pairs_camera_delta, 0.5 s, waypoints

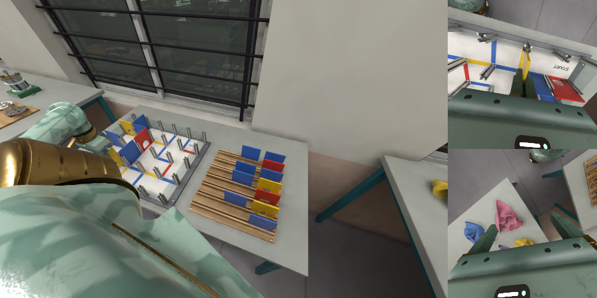R 529 159 33, 0 68 74, -76 -48 44, 110. L -465 42 611, 0 67 74, -94 -26 24, 3. Base. Head 41 48. Camera 592, 0 -67 -74

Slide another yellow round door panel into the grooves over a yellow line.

R: position x=+0 y=+0 z=+0 | L: position x=+0 y=+26 z=+28 rotation rx=+0.1 ry=-0.1 rz=+0.0 grip=-3 | base forward=+0 left=+0 turn_left=+0.0
